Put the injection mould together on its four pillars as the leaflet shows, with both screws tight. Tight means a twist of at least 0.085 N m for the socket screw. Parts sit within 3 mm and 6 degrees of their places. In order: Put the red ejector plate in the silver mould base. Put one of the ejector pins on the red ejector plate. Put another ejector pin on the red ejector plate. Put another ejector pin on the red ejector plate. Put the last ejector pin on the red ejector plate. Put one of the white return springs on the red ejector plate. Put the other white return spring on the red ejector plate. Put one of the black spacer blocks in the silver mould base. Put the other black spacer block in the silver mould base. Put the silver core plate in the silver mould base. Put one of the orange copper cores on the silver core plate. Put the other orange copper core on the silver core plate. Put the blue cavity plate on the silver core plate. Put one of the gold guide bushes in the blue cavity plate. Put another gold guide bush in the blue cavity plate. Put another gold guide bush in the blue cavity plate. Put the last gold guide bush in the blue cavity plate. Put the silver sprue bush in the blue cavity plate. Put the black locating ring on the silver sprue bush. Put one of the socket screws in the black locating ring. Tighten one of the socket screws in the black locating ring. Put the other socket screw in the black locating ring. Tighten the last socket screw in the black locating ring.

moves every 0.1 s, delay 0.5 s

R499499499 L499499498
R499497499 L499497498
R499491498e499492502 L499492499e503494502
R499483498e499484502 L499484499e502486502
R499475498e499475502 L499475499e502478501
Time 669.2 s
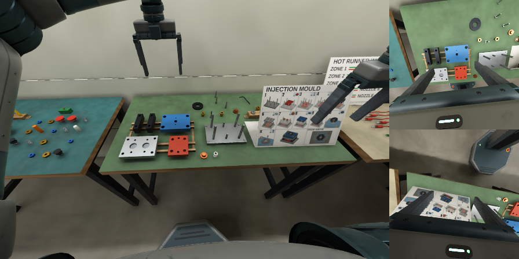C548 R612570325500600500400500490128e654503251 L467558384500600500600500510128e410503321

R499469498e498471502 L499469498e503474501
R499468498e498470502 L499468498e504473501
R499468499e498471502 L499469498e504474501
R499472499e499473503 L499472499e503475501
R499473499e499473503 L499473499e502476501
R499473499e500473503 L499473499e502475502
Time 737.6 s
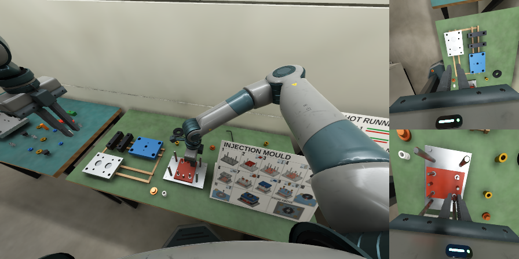C548 R498654331500600501524499597017e573549345 L390585325500600500524500597017e339526257

R464475462e458487503
R458488456499500500519e445497502
R454500453e437505500
R455508452
R458520455
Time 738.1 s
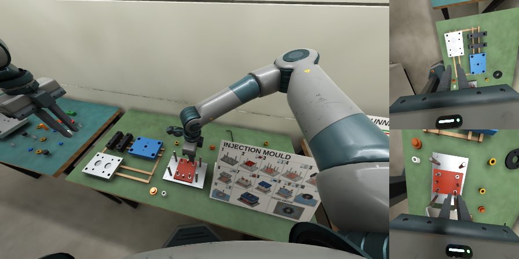C548 R494637328500600501524499597017e570536345 L390585325500600500524500597017e338526257

R462531459
R467542465
R472545470
R480538478
R488528486
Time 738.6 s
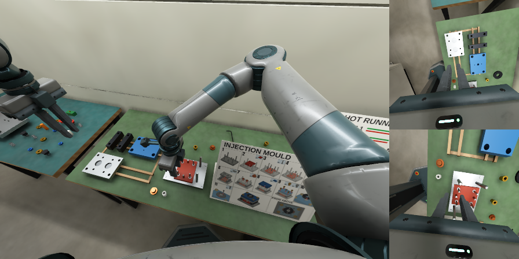C548 R477635310500600500524500597036e550536345 L390585325500600500524500597017e339526257

R495515493
hold
hold
hold
hold
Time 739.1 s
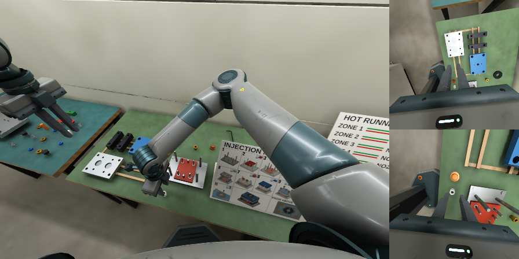C548 R464653297500600500524500597036e528553342 L390585325500600500524500597017e339526257

hold
hold
hold
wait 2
L502499499
L503498499
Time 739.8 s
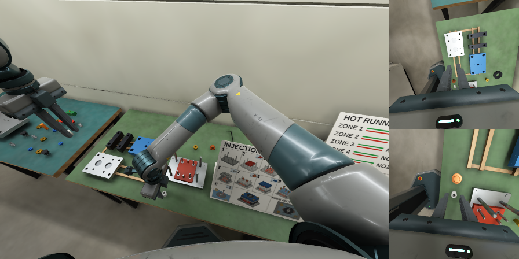C548 R463655296500600500524500597036e527555341 L390585325500600500524500597017e339526257

L504498499
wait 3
R502505499
R502510499
R503517498e497510498
R502519499
R502519499 L501499499
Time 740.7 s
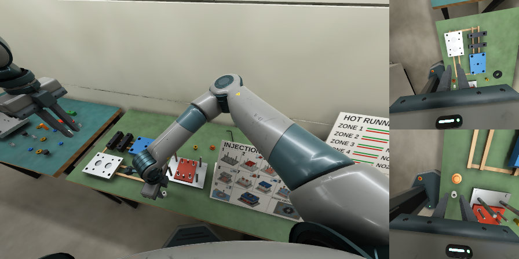C548 R463655296500600500524500597036e527555341 L391585325500600500524500597017e339526258

R501516499 L501499499
R501510499
hold
hold
hold
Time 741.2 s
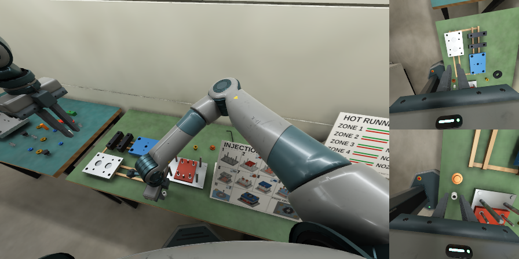C548 R464661296500600500524500597036e526558341 L391585325500600500524500597017e339526258

R501499499500500500464
hold
hold
hold
hold
hold
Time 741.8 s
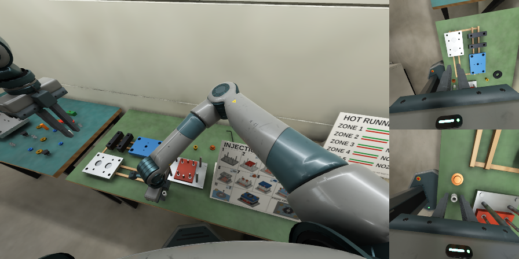C548 R464665296500600500524500597036e526561340 L391585325500600500524500597017e339526258

R501492499
R503484500
R509472506
R517463512
R526458519
R532457524e541460510
R538460529
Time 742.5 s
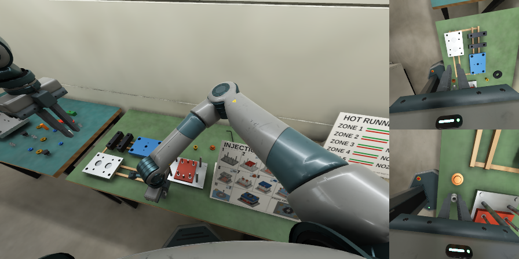C548 R464664296500600500524500597018e526561341 L391585325500600500524500597017e339526258

R539466530
R537481528500500499500
R531498524
R521512515
R510516508
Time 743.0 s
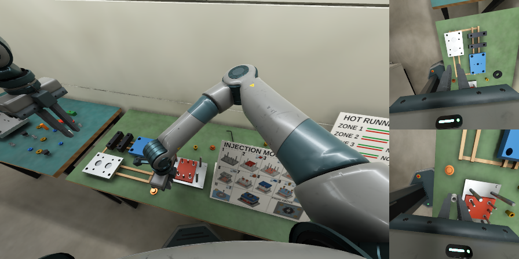C548 R474646305499600500524500597018e541545345 L391584325500600500524500597017e339526258

R503512501
hold
R501501499
hold
hold
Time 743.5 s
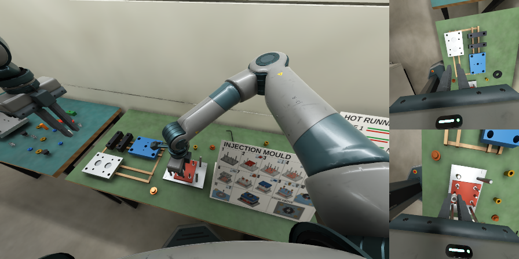C548 R485644314500600500524500597018e555542346 L390584325500600500524500597017e339526258

hold
hold
hold
hold
hold
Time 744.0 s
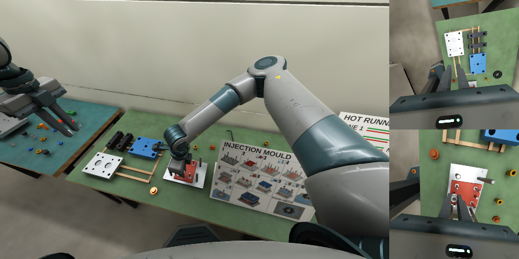C548 R485646314500600500524500597018e556543346 L390584325500600500524500597017e339526258

hold
R502503499
R502507498
R502510498
R501510499
R501508499
R501506499
R501503499
hold
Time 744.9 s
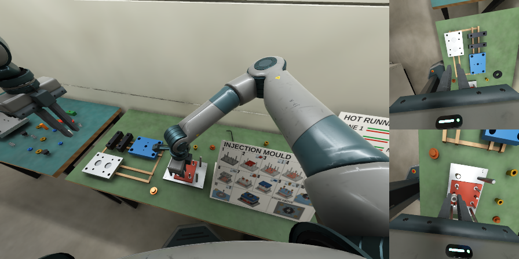C548 R486647314500600500524500597018e555545346 L390584325500600500524500597017e339526258

hold
hold
R501504499
R501509499e498504500
R501513499
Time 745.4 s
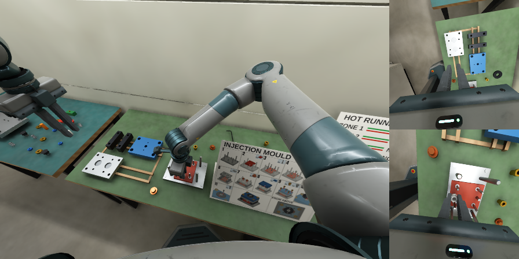C548 R486650314500600500524500597018e555547346 L390584325500600500524500597017e339526258

R501513499
R501509499
R501504499500500501510
hold
hold
hold
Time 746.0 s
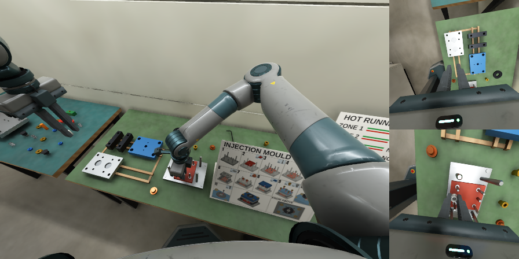C548 R486654314500600500524500597018e554550346 L390584325500600500524500597017e339526258

R501498499
R501491499
R501481499
R502464500
R505451503
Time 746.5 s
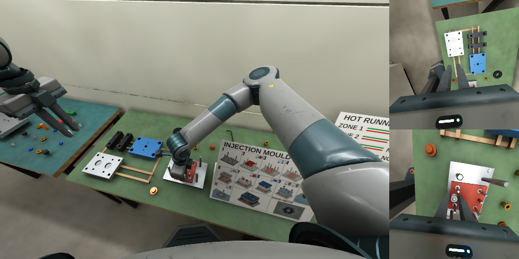C548 R486656314500600500524500597028e555551346 L390584325500600500524500597017e339526258

R514445512e522455497
R524446521
R533451529
R538456533500500499508
R540459536
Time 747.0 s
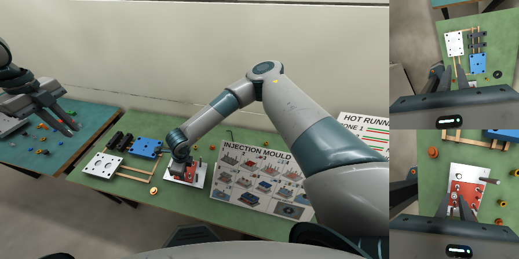C548 R486648314499600500524500597028e556547346 L390584325500600500524500597017e339526258

R540459537
R540459537
R541459536
R543461535e548480479
R547464532
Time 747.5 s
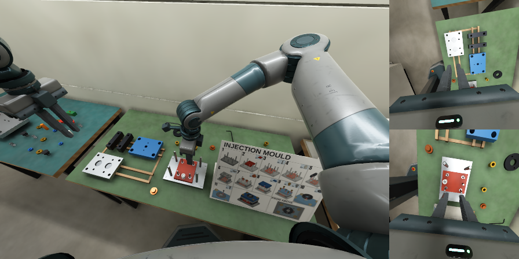C548 R497627325499600500524500597036e572529344 L390585325500600500524500597017e339526258

R553474524
R561486514
R565501505
R566511501e555516470
R565521499e551518469
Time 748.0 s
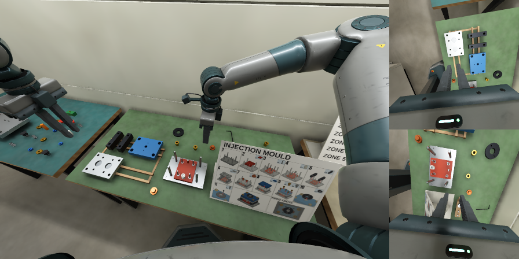C548 R516608343500600500524500597036e598518334 L390585325500600500524500597017e339526257

R563525499e548520468
R563528499e546523466
R562528499e544524464
R562528499e539524464
R562528499e536523463
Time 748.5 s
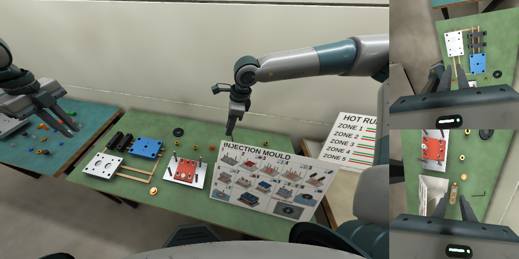C548 R543608347499600500524500597036e622522321 L390585325500600500524500597017e338526257

R562528499e532522463
R562528499e530520462
R562528499e528520461
R562528499e524518463
R562528499e520517466 Le501497502
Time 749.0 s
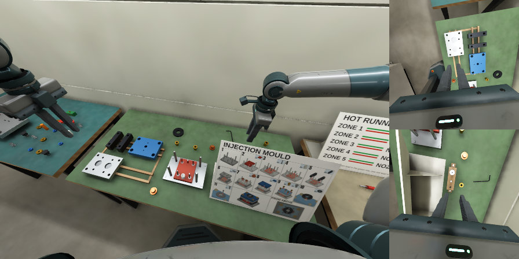C548 R570621347499600500524500597036e641532305 L390585325500600500524500597017e338526258

R562528499e518515467
R562528499e514514472
R561529498
R561527499
R561528499
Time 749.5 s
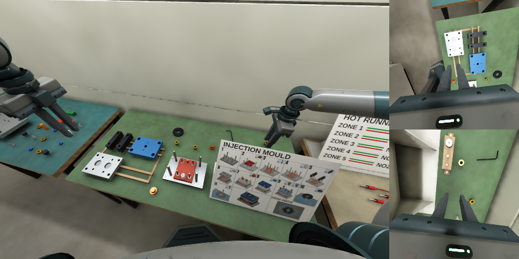C548 R594632347499600500524500597036e652539291 L390584325500600500524500597017e338526258

R560527499
R556526499
R543521499
R527516499
R512509499
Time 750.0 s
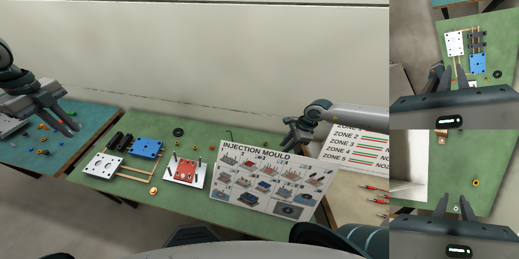C548 R620645347499600500524500597036e658546278 L390585325500600500524500597017e338526258

R504504499
hold
hold
hold
hold
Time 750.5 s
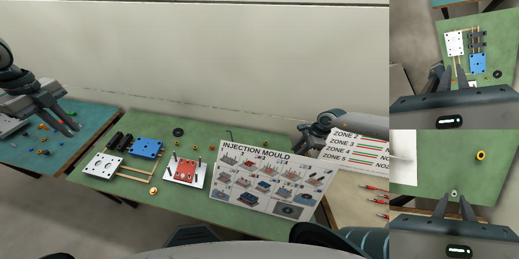C548 R640656346499600500524500597036e660550273 L390585325500600500524500597017e338526258

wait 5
R498499500
hold
hold
R499498499
hold
hold
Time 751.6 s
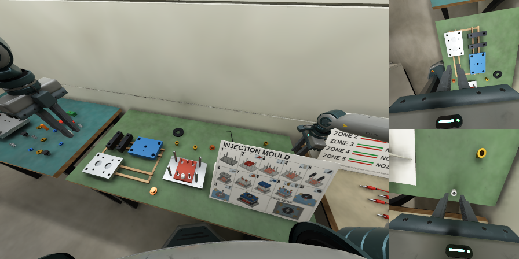C548 R640656346500600500524500597036e660550273 L390585325500600500524500597017e338526258

R498504499
R496510499
R496516499
R497519499
R499518499
R499515499
